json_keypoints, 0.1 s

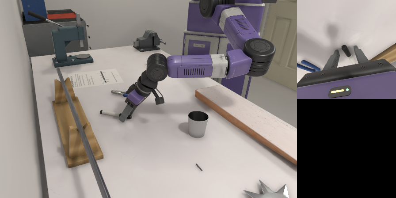R 743 -254 17, -6 -50 -87, 99 -10 0, 50. Camera 1510 117 541, -83 -30 -47, -34 94 1
{"arm": {"points": [749.5, -194.8, 121.0, 707.9, -250.7, 17.2, 777.8, -258.0, 16.9]}}

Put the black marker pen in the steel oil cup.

{"arm": {"points": [749.3, -195.0, 121.2, 727.8, -252.8, 17.1, 757.9, -255.9, 17.1]}}
